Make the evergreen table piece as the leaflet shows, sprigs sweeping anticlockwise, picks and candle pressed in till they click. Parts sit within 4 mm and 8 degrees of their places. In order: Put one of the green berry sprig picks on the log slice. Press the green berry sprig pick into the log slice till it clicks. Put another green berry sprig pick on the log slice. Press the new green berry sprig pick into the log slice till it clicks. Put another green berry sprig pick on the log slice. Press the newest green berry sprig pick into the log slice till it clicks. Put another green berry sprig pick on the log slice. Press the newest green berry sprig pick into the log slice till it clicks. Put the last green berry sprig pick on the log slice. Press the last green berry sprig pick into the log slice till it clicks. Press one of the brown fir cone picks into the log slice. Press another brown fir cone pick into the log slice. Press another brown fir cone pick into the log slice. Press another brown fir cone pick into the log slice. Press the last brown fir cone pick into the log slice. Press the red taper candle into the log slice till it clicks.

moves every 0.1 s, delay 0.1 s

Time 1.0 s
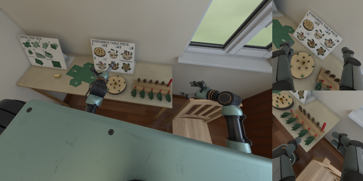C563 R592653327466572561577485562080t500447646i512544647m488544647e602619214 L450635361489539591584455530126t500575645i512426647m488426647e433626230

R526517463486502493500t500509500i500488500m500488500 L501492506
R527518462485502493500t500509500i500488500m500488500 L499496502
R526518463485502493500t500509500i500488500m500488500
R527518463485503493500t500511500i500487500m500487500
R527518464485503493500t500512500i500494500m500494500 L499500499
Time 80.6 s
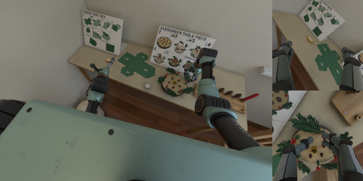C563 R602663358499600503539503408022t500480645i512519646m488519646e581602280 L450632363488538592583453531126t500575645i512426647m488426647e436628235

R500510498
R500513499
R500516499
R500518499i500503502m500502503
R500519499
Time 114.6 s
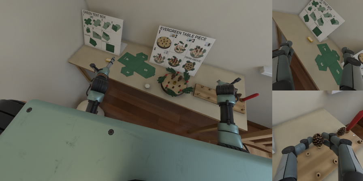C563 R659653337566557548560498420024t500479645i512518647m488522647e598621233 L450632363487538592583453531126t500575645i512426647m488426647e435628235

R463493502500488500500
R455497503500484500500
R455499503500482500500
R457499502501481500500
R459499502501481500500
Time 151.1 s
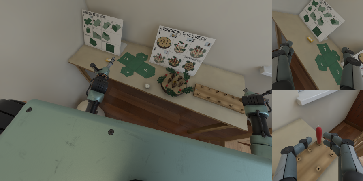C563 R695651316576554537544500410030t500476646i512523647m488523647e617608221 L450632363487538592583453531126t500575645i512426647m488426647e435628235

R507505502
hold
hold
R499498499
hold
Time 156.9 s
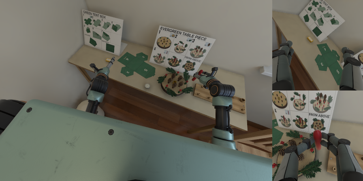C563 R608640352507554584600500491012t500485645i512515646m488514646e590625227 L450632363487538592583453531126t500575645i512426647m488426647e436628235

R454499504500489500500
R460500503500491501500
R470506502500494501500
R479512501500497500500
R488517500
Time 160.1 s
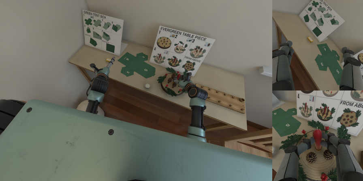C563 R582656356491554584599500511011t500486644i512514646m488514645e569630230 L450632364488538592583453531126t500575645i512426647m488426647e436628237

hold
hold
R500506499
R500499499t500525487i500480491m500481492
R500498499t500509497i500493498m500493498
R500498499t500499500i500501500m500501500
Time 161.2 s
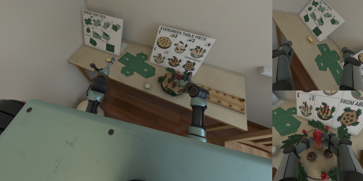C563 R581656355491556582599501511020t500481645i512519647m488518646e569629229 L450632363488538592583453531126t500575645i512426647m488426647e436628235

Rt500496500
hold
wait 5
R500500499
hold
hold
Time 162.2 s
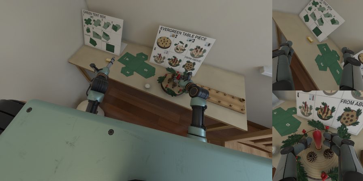C563 R581656355491556582599501511029t500476645i512523647m488522646e569629229 L450632363487538592583453531126t500575645i512426647m488426647e436628235

hold
R501492490
R502485479t500495500i500505500m500505500
R503480470t500487500i500513500m500514500
R504478466t500479500i500521500m500521500
R504476465t500475500i500525500m500526500
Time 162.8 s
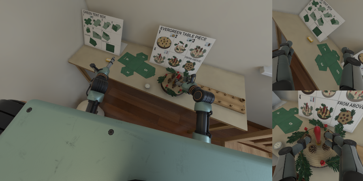C563 R582649345491556582599501510045t500468645i512530647m488530646e571629222 L450632363488538592583453531126t500575645i512426647m488426647e436628235

R504476466t500473500i500527500m500527500
R504477466t500472500i500525500m500524501
R503479468t500479501i500524500m500524500
R502484476i500515499
R501490486t500493499i500508499
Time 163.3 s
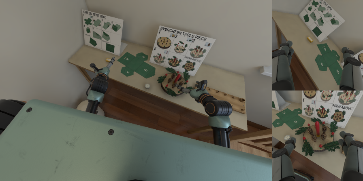C563 R584637327491556582599501511123t500429646i512570647m488570647e586624203 L450632364488538592583453531126t500575645i512426647m488426647e436628236

R500495494
Rt500498499
hold
hold
hold
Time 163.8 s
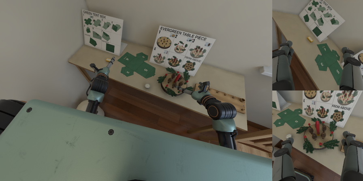C563 R585636325491556582599501511126t500425645i512574647m488574647e591621199 L450632364487538592583453531126t500575645i512426647m488426647e436628235

hold
hold
hold
hold
hold
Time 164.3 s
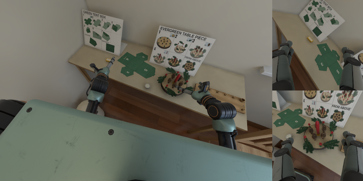C563 R585636325491556582599501511126t500425645i512574647m488574647e591621200 L450632364487538592583453531126t500575645i512426647m488426647e436628236

hold
hold
hold
hold
hold
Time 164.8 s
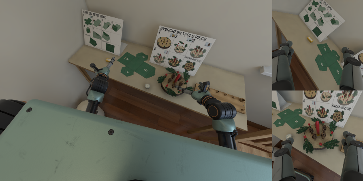C563 R585636325491556582599501511126t500425645i512574647m488574647e591621200 L450632364487538592583453531126t500575645i512426647m488426647e436628236

done
